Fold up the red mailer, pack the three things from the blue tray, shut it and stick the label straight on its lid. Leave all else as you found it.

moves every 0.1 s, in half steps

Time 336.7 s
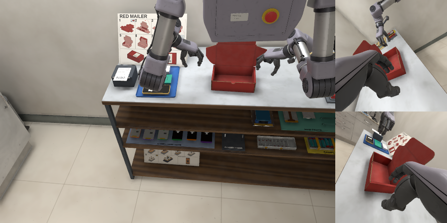C545 R608716528486599507423485562060t515510624i524584625m505585625r489540566l473538559e621662435 L516703535511599500401511500050t515485624i523421625m505421625r489460566l473462559e474661459

R534494488497538497500
R532494488497538497500
R528494487495538497500
R528492487495536497500
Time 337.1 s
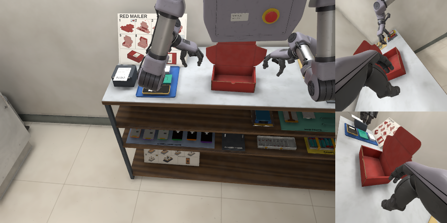C545 R615715525489599507443488581060t515509624i524584625m505585625r489540566l473538559e621659427 L516703535511599500401511500050t515485624i523421625m505421625r489460566l473462559e473660459

R530492487497536497500
R530494487497536497500
R530494487496538499500
R530494487496538499500
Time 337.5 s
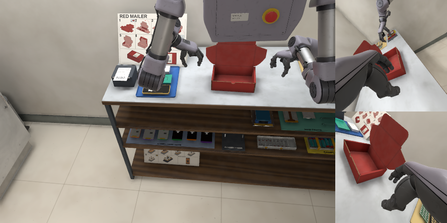C545 R621713523492599506467491594060t515509624i524584625m505585625r489540566l473538559e619655420 L516703535511599500401511500050t515485624i523421625m505421625r489460566l473462559e473660459

R530492487497538497500
R530494487495536497500
R530494487495538497500
R530494487497538497500
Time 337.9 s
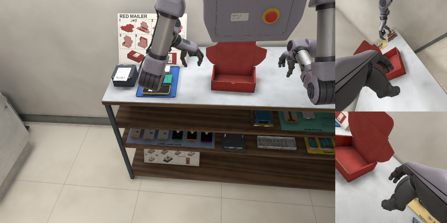C545 R628712520495600505494495600060t515509624i524584625m505585625r489540566l473538559e616653417 L516703535511599500401511500050t515485624i523421625m505421625r489460566l473462559e473660459

R530492487497538497500
R530494487495538497500
R530494487495538497500
R530494489497536497500
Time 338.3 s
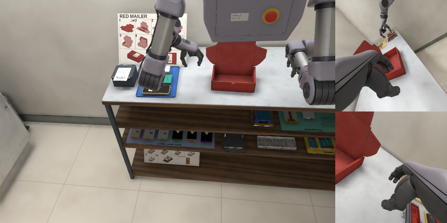C545 R635710517498600503521498598060t515509624i524584625m505585625r489540566l473538559e611651415 L516703535511599500401511500050t515485624i523421625m505421625r489460566l473462559e473660459

R532494488497538497500
R532494490495536497500
R520494493497526497500
hold
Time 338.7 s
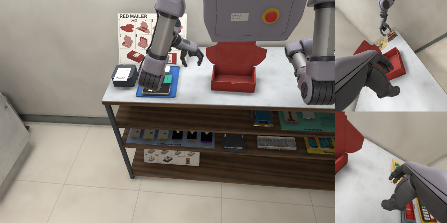C545 R640709515500600501542499591060t515509624i524584625m505585625r489540566l473538559e610651415 L516703535511599500401511500050t515485624i523421625m505421625r489460566l473462559e473660459

hold
hold
hold
B499503504
B496511513
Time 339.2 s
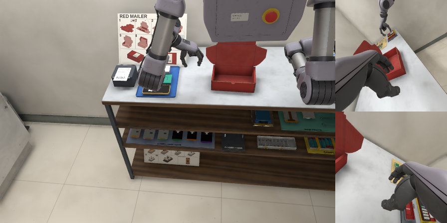C545 R640709516500600501541499591060t515509624i524584625m505585625r489540566l473538559e609651415 L516703535511599500401511500050t515485624i523421625m505421625r489460566l473462559e472660459

B492520524
B487529536
B483537546
B480545555
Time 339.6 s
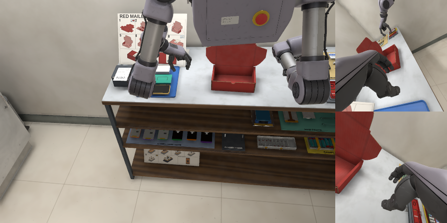C545 R623709520500600501532499595060t515509624i524584625m505585625r489540566l473538559e602651417 L497703526511599501401511490050t515485624i523421625m505421625r489460566l473462559e462660447

R497502497 B478550562
B474556570
B471560576
B470562579
